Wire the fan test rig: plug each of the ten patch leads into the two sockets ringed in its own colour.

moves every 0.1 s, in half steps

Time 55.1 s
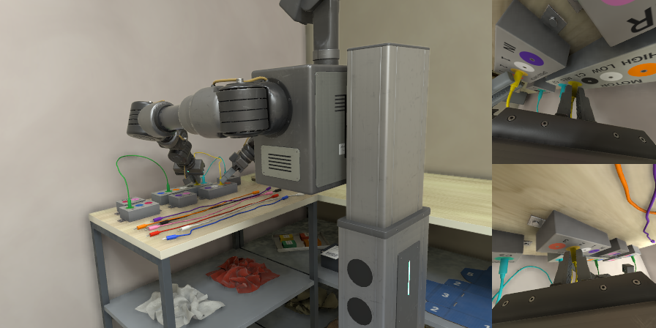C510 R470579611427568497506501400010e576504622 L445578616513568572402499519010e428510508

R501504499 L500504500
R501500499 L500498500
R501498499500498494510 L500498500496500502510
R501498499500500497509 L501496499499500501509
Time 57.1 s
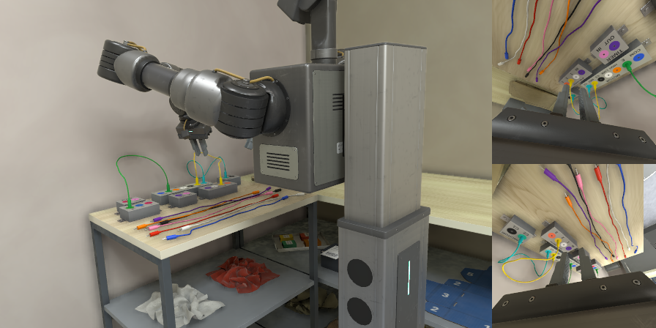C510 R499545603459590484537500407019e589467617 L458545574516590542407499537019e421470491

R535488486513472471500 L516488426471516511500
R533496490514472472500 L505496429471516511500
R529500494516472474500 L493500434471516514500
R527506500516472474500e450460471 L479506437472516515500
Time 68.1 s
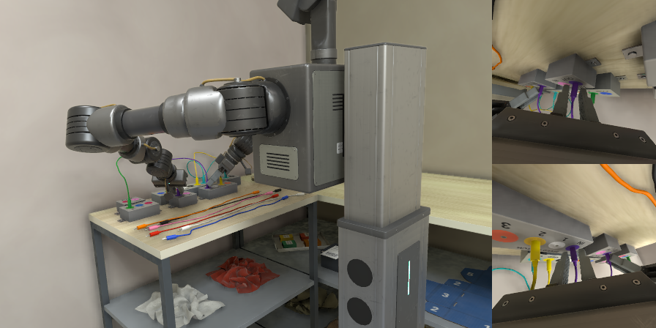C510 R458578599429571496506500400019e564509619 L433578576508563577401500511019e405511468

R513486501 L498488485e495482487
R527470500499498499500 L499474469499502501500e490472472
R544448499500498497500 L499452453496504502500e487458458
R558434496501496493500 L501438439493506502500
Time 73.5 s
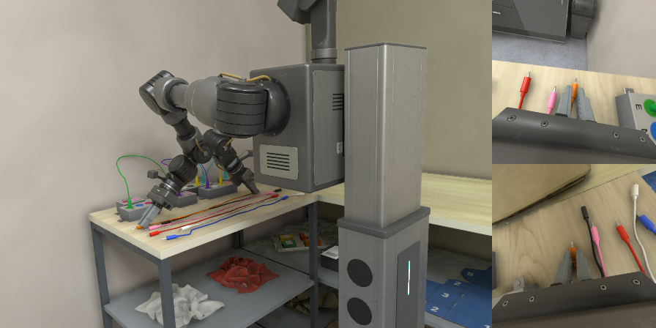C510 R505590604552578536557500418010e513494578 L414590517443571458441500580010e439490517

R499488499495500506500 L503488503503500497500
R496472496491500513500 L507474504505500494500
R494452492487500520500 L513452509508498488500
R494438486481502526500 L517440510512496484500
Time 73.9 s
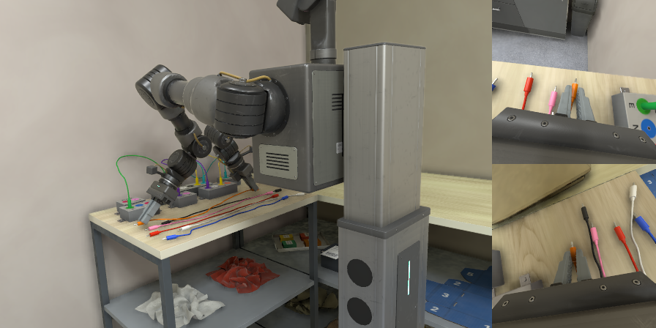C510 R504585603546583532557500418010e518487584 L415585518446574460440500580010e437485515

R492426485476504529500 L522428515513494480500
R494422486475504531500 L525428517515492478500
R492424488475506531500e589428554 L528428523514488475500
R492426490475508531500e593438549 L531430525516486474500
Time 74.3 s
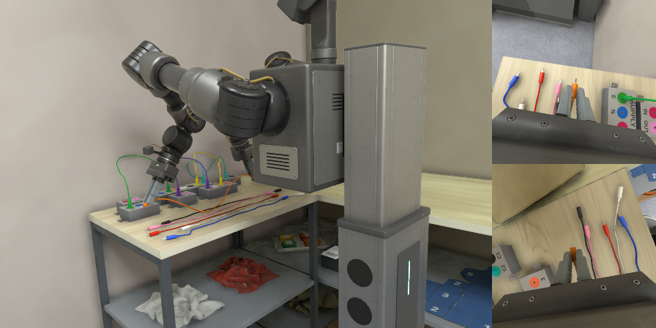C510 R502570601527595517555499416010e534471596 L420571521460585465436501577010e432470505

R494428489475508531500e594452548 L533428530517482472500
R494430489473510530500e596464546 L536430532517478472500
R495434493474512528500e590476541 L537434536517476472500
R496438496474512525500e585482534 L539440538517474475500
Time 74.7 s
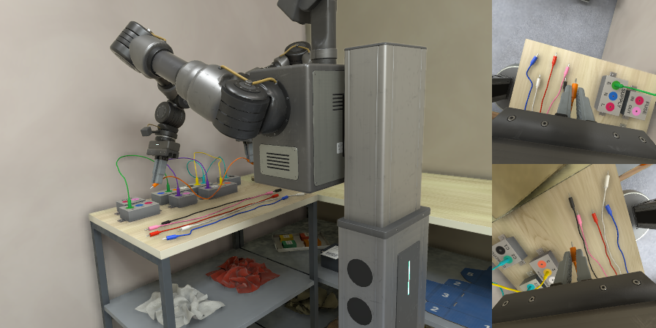C510 R501556599508600498550495413010e553462605 L427557527481594472427506568010e429460495

R496446496477512522500 L537446539517474475500
R497450494478512521500 L539448541517472475500
R497454494478514518500 L540454542514470475500e493488480
R496456499480514517500 L543458545513470477500
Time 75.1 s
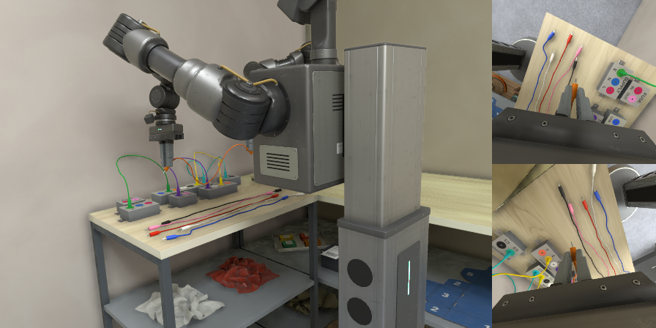C510 R500547598494599485544489411010e567461610 L434547535500598480417511555010e427457490

R494460500481512512500 L543460550515468478500
R494464503481512509500 L544464553513468480500
R492470503480512507500 L541468556512466481500
R487474505482512505500 L538472559513466482500
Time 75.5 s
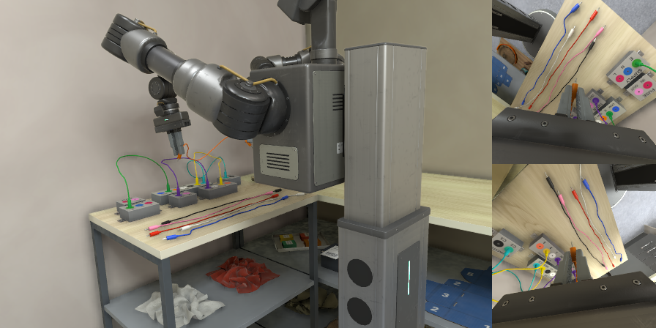C510 R499538598483594471536479409010e574463613 L444539546519598492409520535010e426458489

R486478509483512504500 L531476566513464485500
R482480514483510504500 L523480570511462488500
R477486517486510506500 L509486573510462492500
R473490524488512508500 L497488575513462498500
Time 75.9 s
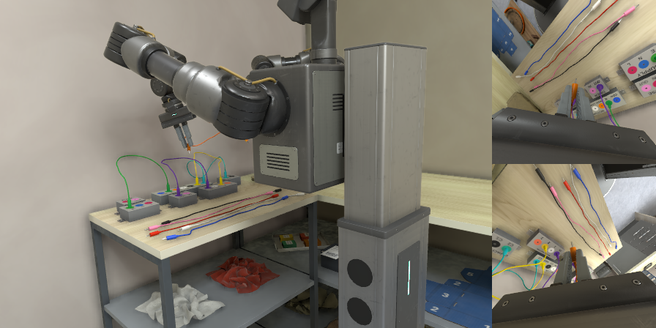C510 R496534600478590462530470410010e574465614 L448535560527596506404526512010e426462492

R470494527492514509500 L484492574514462502500
R469494528495514512500 L474494573516462506500e509506517
R466498529498516514500 L464498573516462509500
R466502531499516518500 L458502570516464512500
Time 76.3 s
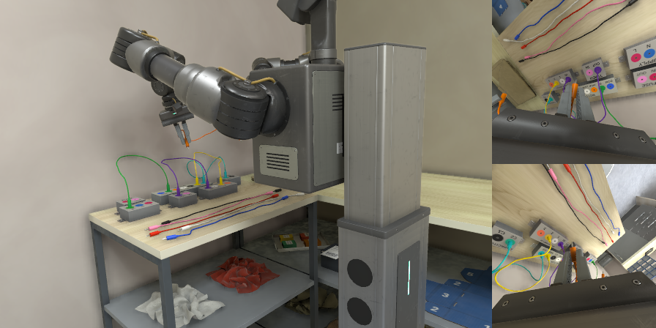C510 R490533605469587461525468409010e575469615 L445534573522596520403524492010e428464496

R468508533501516520500 L455508564518466516500
R466514531504514522500e522528515 L455514562518468519500
R467522527507514522500 L455520559521470522500
R470530524510512525500 L457528553522472523500
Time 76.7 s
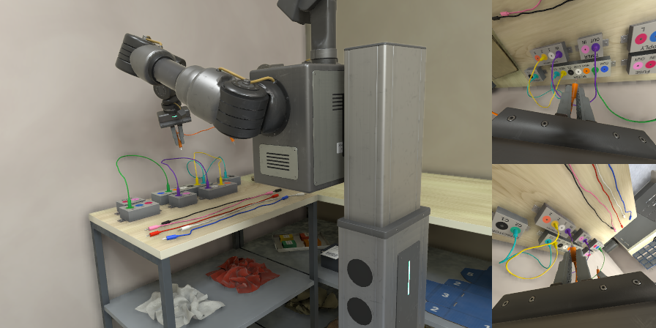C510 R482536612452581467519473406010e578474618 L435536587503593536406515470010e429467501

R476542521511512526500 L461542546525476523500
R477552520514510529500 L468554541527480524500
R481566515517508529500 L475570534525482526500e488548508
R484582512518506527500 L480582525527484527500e488554508
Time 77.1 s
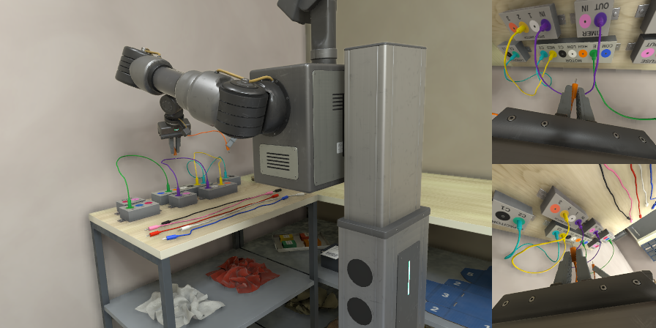C510 R478546616436573478516485402010e585486622 L428546596482585550410506457010e428475503

R489596506518504527500 L488598516527490524500e486564509
R493604505517502523500 L493606510524494522500
R497598500514502518500 L497600506518496516500
R500580500508502510500e501558501 L499582501510498509500
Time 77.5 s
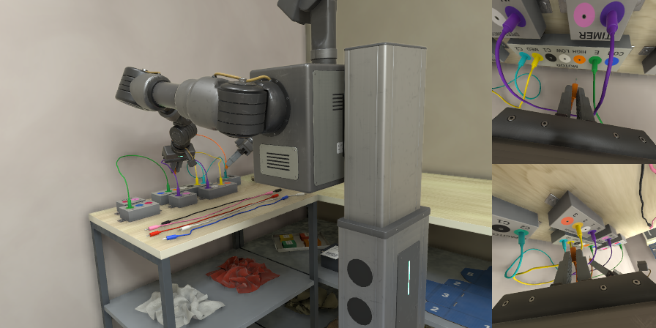C510 R476566618425564487515498401010e589502623 L426566599467573561412501452010e425489505

R500556497e499534499 L501556499
R500534497501500501500e496518499 L501534496
R501520499 L503520497
R501516499 L501514499
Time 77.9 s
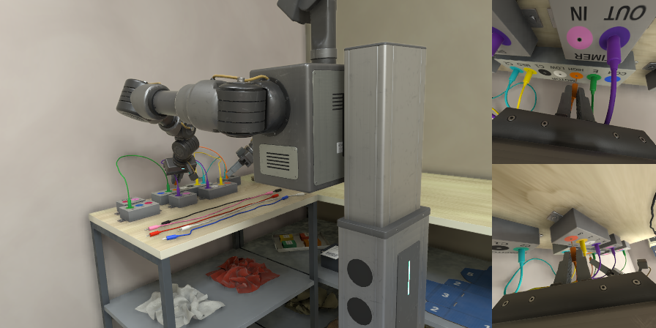C510 R476574617423563489515500401010e588507623 L426574599466571562412500452010e425495505

R500510500 L500510500
R500508500 L500510500
R500508500 L500510500
R500510500 L500510500
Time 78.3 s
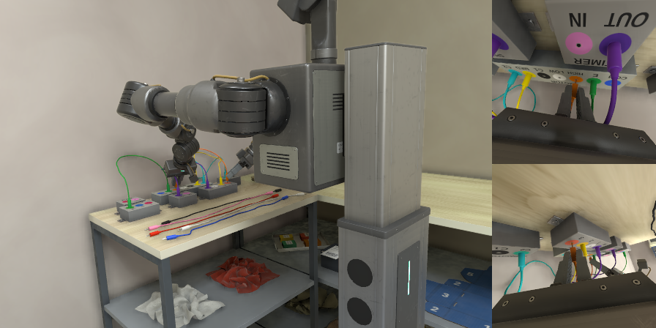C510 R476576617423563489515500401010e588509623 L426576599466571562412500452010e425497506

R500510500 L500510500
hold
hold
hold
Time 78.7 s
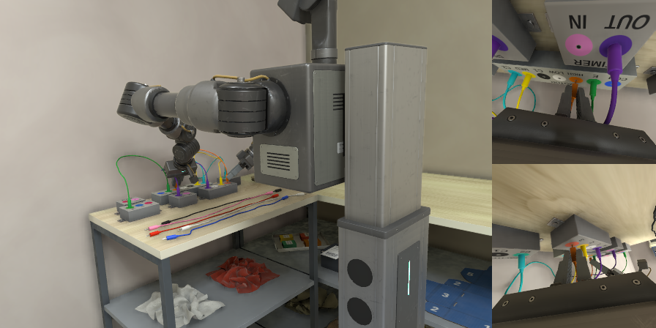C510 R476577617423563489515500401010e588509623 L426576599466570562412500452010e425497506

hold
R500512500 L500516500
R500518500 L500522500
R500526500 L500528500
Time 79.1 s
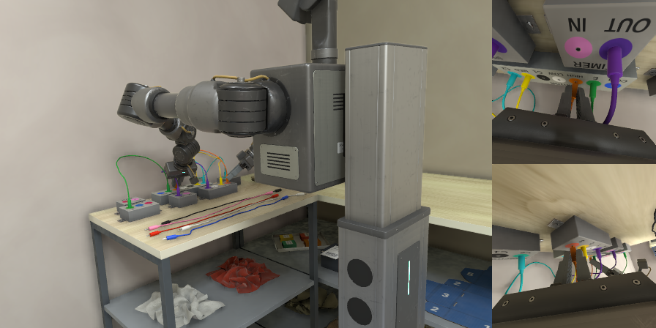C510 R476577617423562489515501401010e588510623 L426577599466570563412500452010e425498506

R500530500 L500532500
R499534501 L499538501e503518508
R499536501 L499544501e506516508
R500538500 L499538501
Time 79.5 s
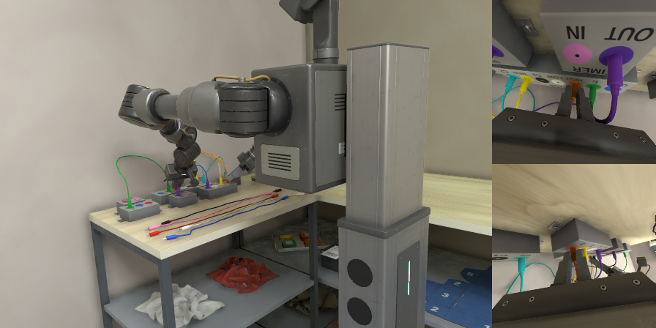C510 R476579617421560489514501401010e588512623 L426579599465568564413500452010e425500506

hold
hold
hold
hold
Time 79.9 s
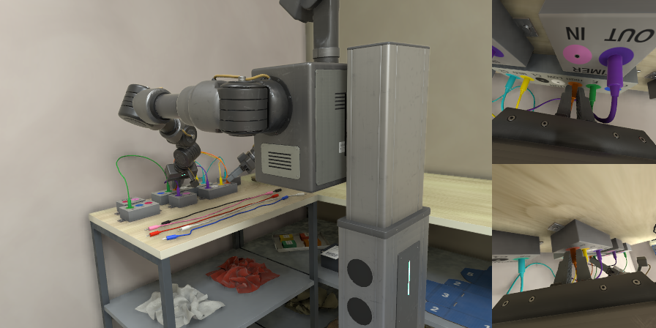C510 R476579617421560489514501401010e588513623 L426579599464568564413500452010e425500506

R500516500 L500518500
R501502499 L500504500
R501498499 L501498499
R501496499498498496510 L501496499496500499510
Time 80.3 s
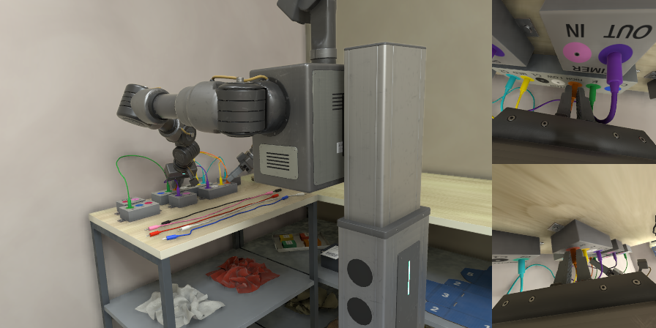C510 R476579617423562489515500401010e588511623 L426579599466570562412500452010e425498506

R501496499499500499509 L501496499499500501509
R501496499500500500500
L501498499500500500500
R503498500 L500498497
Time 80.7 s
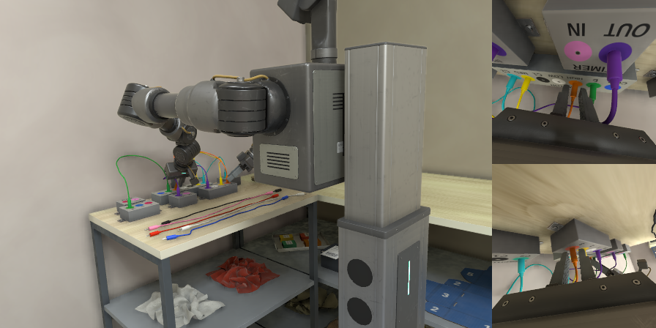C510 R476579617423563488515500401019e588511623 L427578598466570562412500452019e425498506

R514488502 L505488488
R530474503501500499500 L513472474499502499500
R545454501501498496500 L525450458499504499500e485452475
R555440496501498493500e550448502 L533436443494508497500e481440467
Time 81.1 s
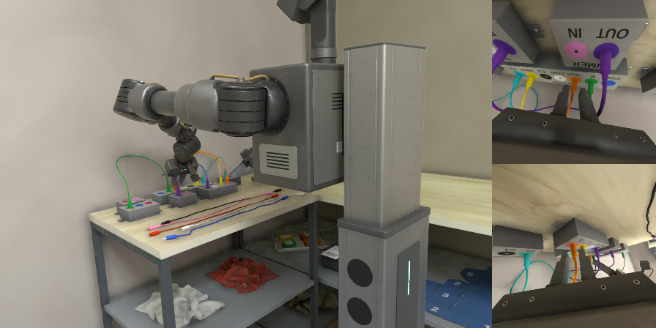C510 R481574618424564488515500401019e593507623 L429573594467571562412500453019e423493503

R556428489501496490500e547436499 L536426433490514496500e480428457
R554424482502494486500e539432495 L539424427488520495500e478426447
R548422476503492481500e527430494 L540424423484524494500
R545426471503490479497e515428492 L540430423480528492500
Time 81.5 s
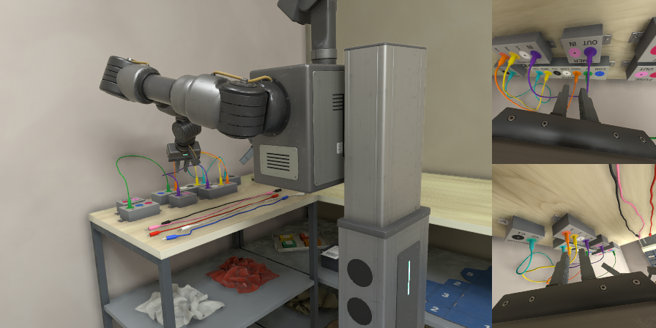C510 R492559615430570487518500402019e602495623 L437558580477576560407500464019e419479493

R540434468505490477500 L538436426477532493500
R535446467506490473500 L536448430477532493500
R528456469506490473500 L531460433476532494500
R525466469506490473500 L528468436474532496500
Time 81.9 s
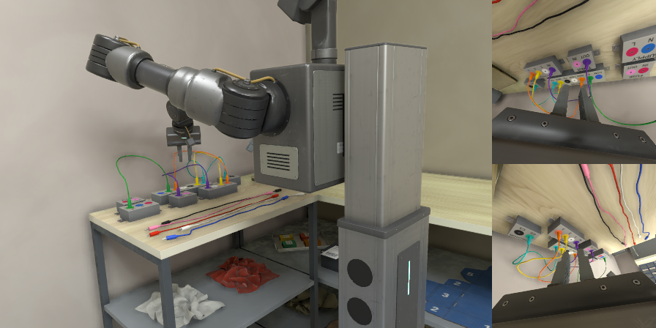C510 R500547609443581486525500403016e601481621 L444547566492585551401500485019e417468482

R526476472507490474500 L524478438474534498500
R526484475507490474500 L523482442474534498500
R524490476507490474500 L516490444475532501500e506470481
R520494478507490474500 L509494446475532501500
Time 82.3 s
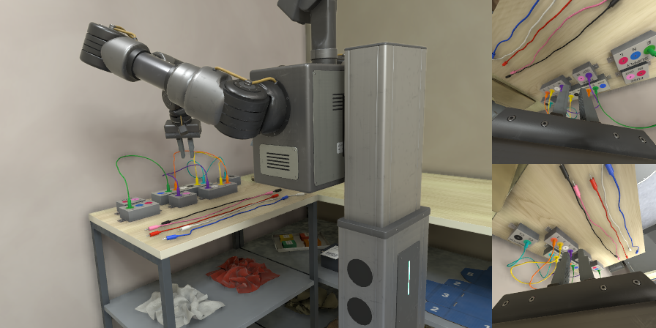C510 R505544603459590487531500405016e594472619 L448543554502593537400500507019e417463477

R517498478509490476500 L503500446475532504500
R516502479509490476500 L497502446475532504500
R515504484510492474500e445462480 L492504449476532505500
R513506485510492474500e444462479 L485506448475530507500
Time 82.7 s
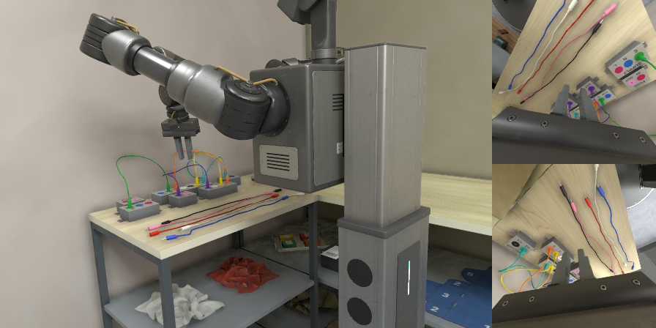C510 R508544599476597490537500407016e585465616 L448543544506598520404500530019e418459476

R509508487512490475500 L479508449476530508500
R509510487512490475500 L475510450476530511500
R507514490512490475500 L471514452478530512500
R505516491512492475500 L468518452478532512500
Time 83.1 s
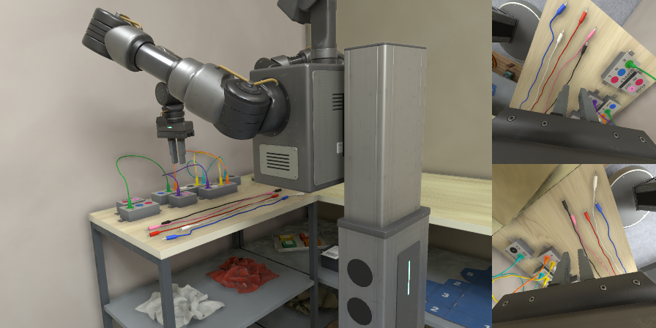C510 R510546597493600497544500410016e573460611 L443545533501600503413500549019e420456477

R505522491512492475500 L467522453477530514500
R504526493513492474500e425484464 L465526455477530517500
R504536493514492472500e417482454 L465534458478528518500
R503544494516492474500e411496455 L467544462480528519500e516506536
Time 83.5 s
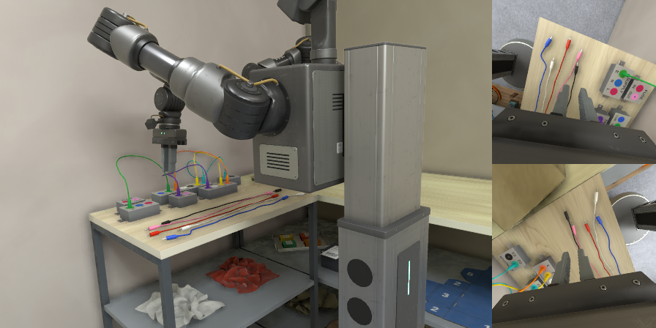C510 R511551596511599506548500412016e558457604 L436551525490599489425500566019e422456481

R501558496517492472500 L471560466478526521500e520518553
R500574497518492471500 L476574473478524524500
R501594499518494471500 L482592481478518524500
R500602497516496474500 L488602489481514524500
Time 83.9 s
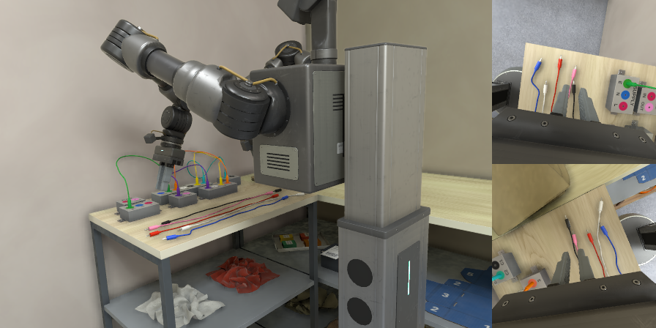C510 R511563595527595517553500415016e539465597 L431562519475594479436500577019e426463493

R500594497513498480500 L494596495485510519500
R500574500509498487500 L499576499491506513500
R501544499505498494500 L501542499496502507500
R501516499
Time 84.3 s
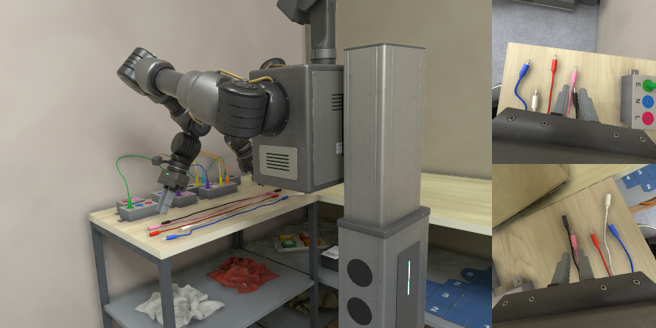C510 R511581595539588525554500416016e527479592 L430581518463588472440500580019e430476505

hold
R500498500500500500500
hold
hold
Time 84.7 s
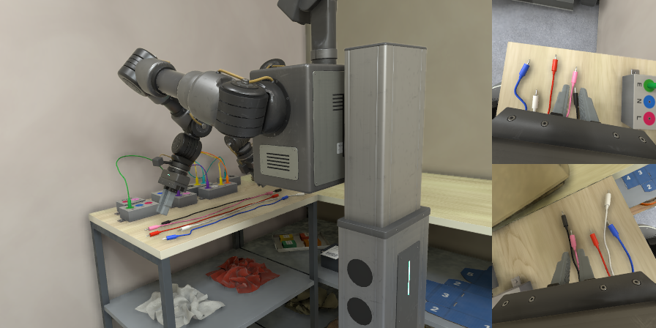C510 R511581595539588525554500416016e527479592 L430581518462588472440500580019e430476505

R512504508504500493500e488500486 L490504493493500510500e518506522
R525510514509500487500e475502474 L482508484485498519500e540508542
R532518518512500481500e464512465 L475518477480498525500e559518559
R532524518513500480500e466528469 L473526479480498528500
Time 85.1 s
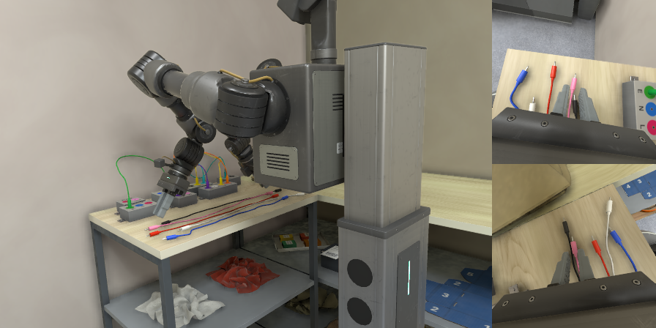C510 R515583597546584530554500416016e523480588 L427582515454581465439500580019e436478512

R522528512512500484500e471536476 L482532484483500525500
R512528505507500490500e478534483 L490532491487500518500
R503520500504500496500 L496526496493500510500
R504512496 L499520499496500504481
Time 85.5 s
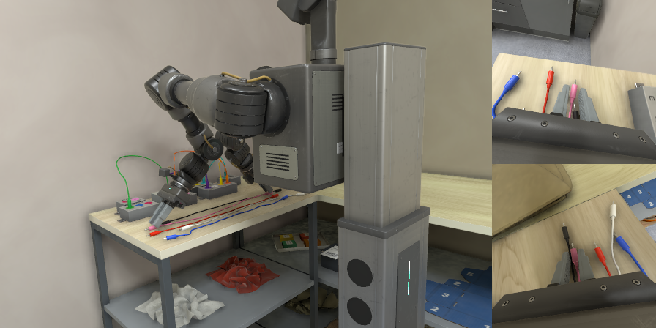C510 R518588599553578534554500416016e518486584 L424589513444571457439500579019e443487520

R504504493
R505500488 L500504500500500500500
R505500486
R505500483
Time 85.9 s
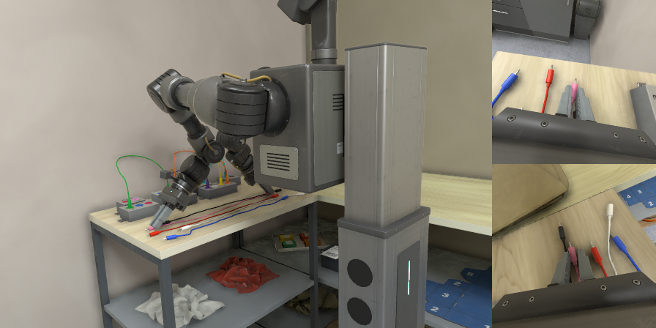C510 R519588597553578534554501416016e518486584 L424590513443570457439500579010e443489520

R504506490
R501510496
R500510500
hold
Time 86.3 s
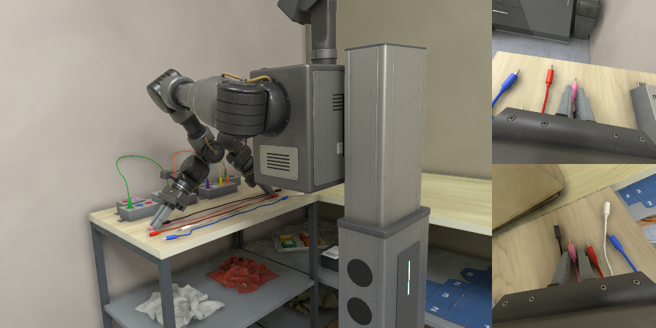C510 R519590595553578534554500416016e518487584 L424590513443570457439500579010e444489520

hold
R500502500500500500484
hold
hold
hold
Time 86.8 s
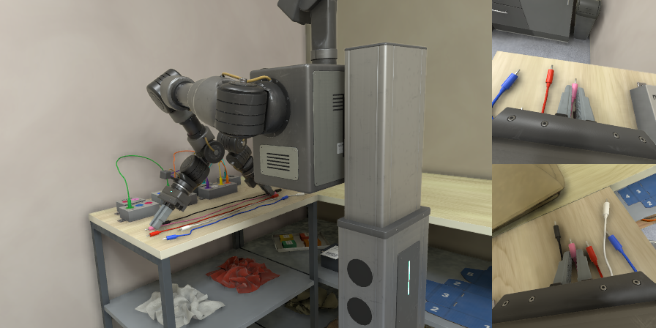C510 R519590595553578534554500416011e517487584 L424590513443570457439500579010e444489521

hold
hold
R494486500496500504500 L502486504504500493500
R487466499492500512500 L506466508509500487500
R479442497488500519500 L506440514515498481500
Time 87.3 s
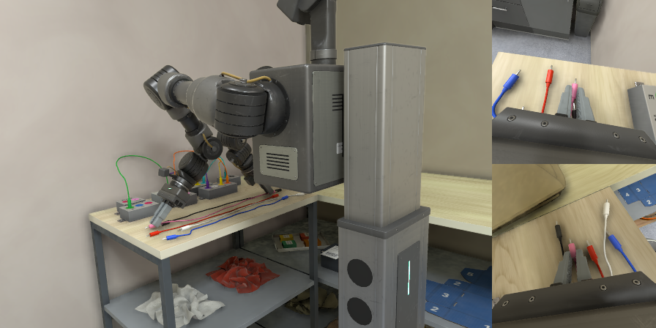C510 R518587595550580532554500416010e520484585 L425587514446574459439500579010e441485518

R473426491484502523500 L511426515517496475500
R465416487479504527500 L509416519521494471500
R460416485477506528500e568420529 L508414521521492468500e455406410
R454418482476508529500 L507416520521490468500e460418407
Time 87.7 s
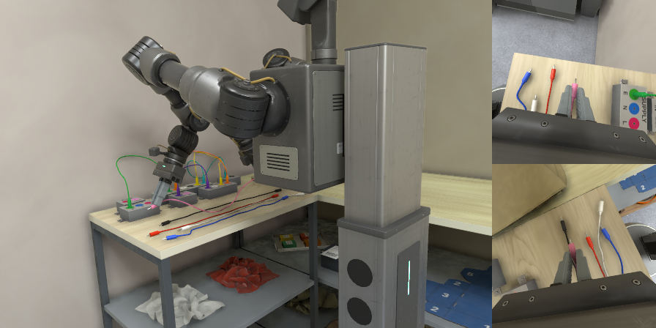C510 R511572593536591520552499415010e532468592 L426571518463587468437501577010e432466503

R451420480476510529500 L507422520521488468500e464432408
R449424478476510529500 L505426518518486468500e465452414
R448430474476512529500 L504430520517484469500e469466424
R445436471474514528500 L502436518516484471500e476476432
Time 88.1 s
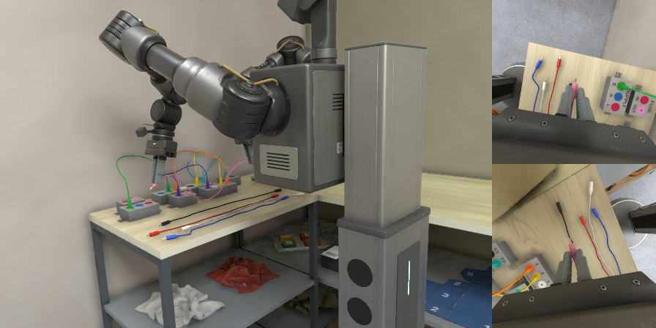C510 R501556588517599503547495412010e544458597 L428556521485596478430506572010e426456486

R443440470474516528500 L501442517514482472500
R440446467474516528500 L501446517511482473500
R439450466476518527500 L501450517510482474500
R434454462474518525500 L499456518507482474500
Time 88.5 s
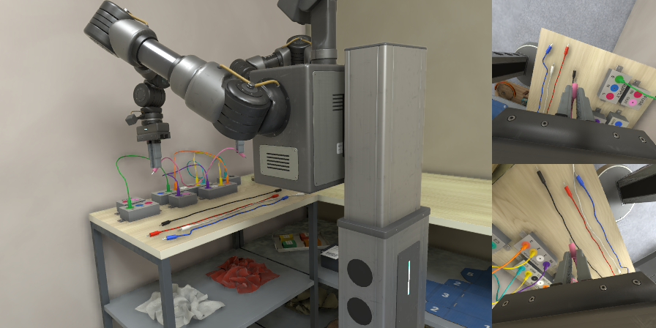C510 R490545582497599485538487409010e552458601 L428545525506599486424513564010e422453476

R429458460473520524500 L498460520504482474500
R423462460474522522500 L494464524502482474500
R419468461476522521500e493524510 L489468530502482477500
R415472466477524522500 L479476541502478477500
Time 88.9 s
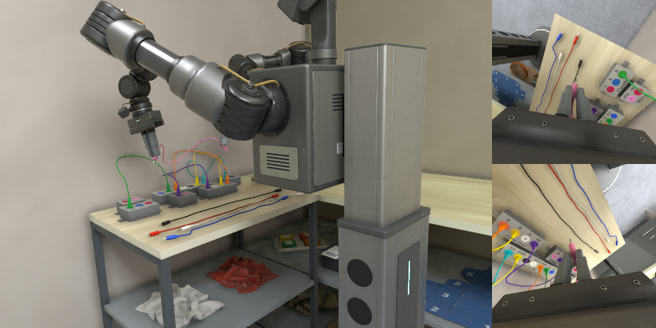C510 R475537574479593470528476407010e552462604 L427537530524596490420526554010e421454475

R411478473480526522500 L467480551505474477500
R416484488487524520500 L452486562510470483500
R424492504491520519500 L442490569516468488500
R434496516497518519500 L440496569521466492500
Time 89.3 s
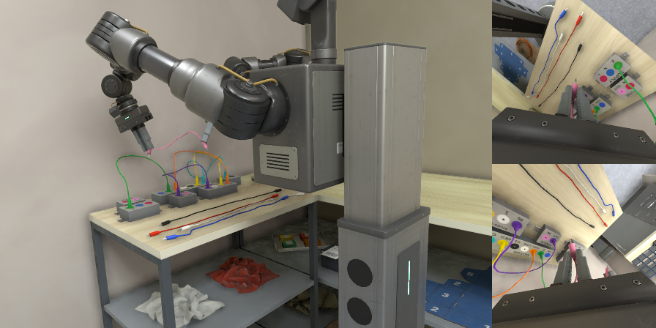C510 R460534571464586465517470406010e548468605 L420534540537593500415533542010e421459481

R446502521501516517500 L441502568522468496500
R453508525505514515500 L441508565525468499500
R460514526506512517500 L444514562527470503500
R464522527509510517500e497520506 L448522558530472506500e463544461
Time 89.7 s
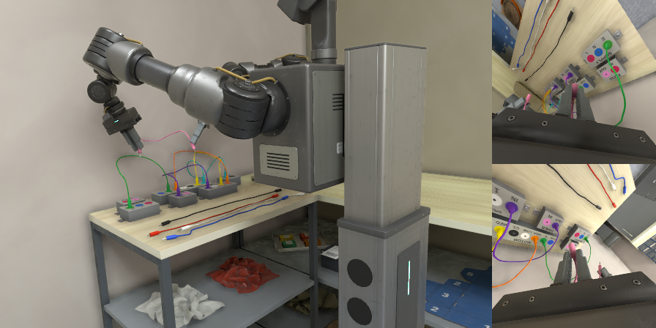C510 R448535576449581471510473404010e545473605 L406535555536590525408530526010e416468481

R467530524511510518500e499522507 L452530553532474510500
R471542523514508521500 L460540547535478513500
R475554518515508522500 L465552541535480515500
R481568515518506525500 L473568532535484518500
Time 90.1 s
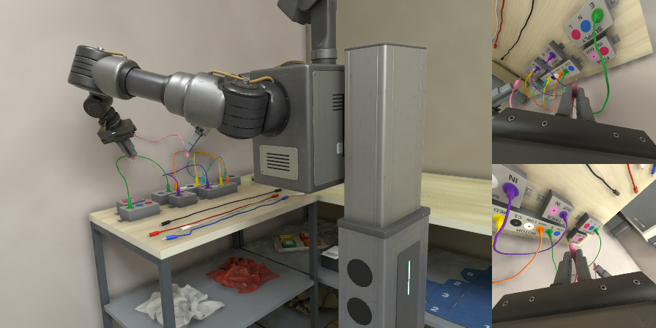C510 R442543580437576482508482402010e545479607 L398543564524584549403518516010e409478472

R485582511520504526500 L480580528535486518500
R489598506520504526500e504580517 L488594519532490518500
R493604505517504523500e502586513 L494602513528494517500
R496596502512502516500e497576506 L499596507519496512500
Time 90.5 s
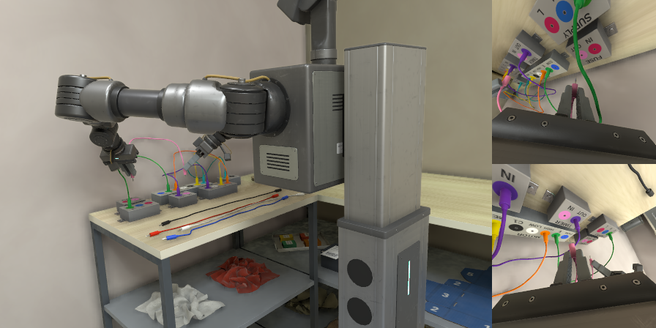C510 R439561582425566493507496400010e546495610 L395561568511574566401504512010e403495463

R499578501508500510500 L500578503512498508500
R500556500 L503554500
R503536500 L503536497
R503520500 L503520500
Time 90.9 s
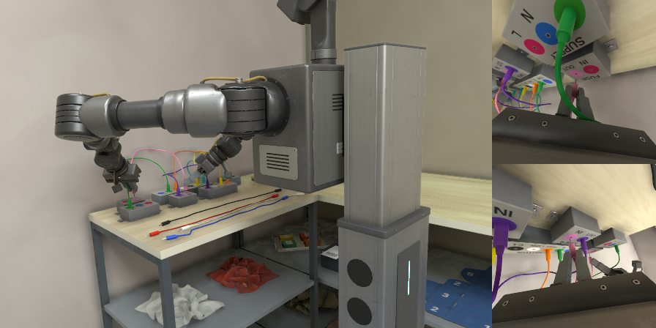C510 R439573582422562495507500400010e546505611 L394573569508571570401500511010e403504461

R503516500 L503514500
R501520499 L501510501
R501524499 L499510501
R501528499 L499512501
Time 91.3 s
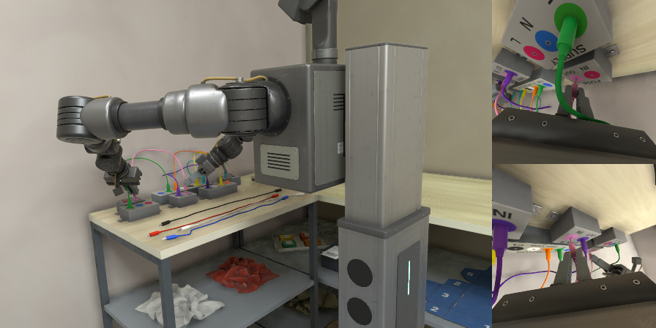C510 R439573582421561496506501400010e546506611 L395575568507571570401500511010e403505462

R503532500 L497512500
L499512501
R504532498
L499510501499500499500
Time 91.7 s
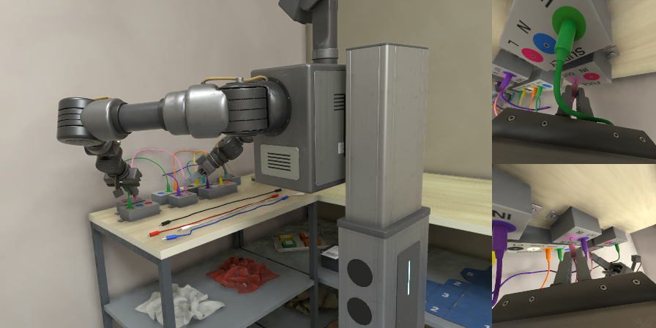C510 R439573582420560496506501400010e546507611 L395576568507570571401499511010e403506462

hold
L499508501
R503524497
R504508498
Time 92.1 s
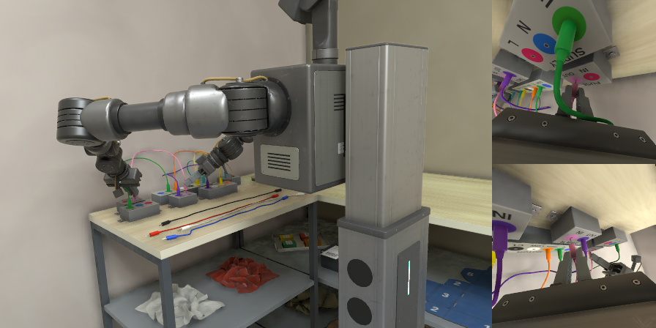C510 R439573582420560496506501400010e546507611 L395576568507570571401499511010e403506462

R503500497
R498496496
hold
R500498497
